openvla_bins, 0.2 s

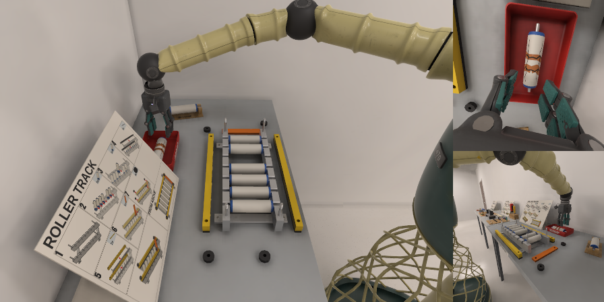R -237 -79 1004, -3 77 64, -98 -13 11, 52. Base. Camera 665, 2 -77 -63

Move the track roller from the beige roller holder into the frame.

135 105 153 127 158 153 118 128 128 128
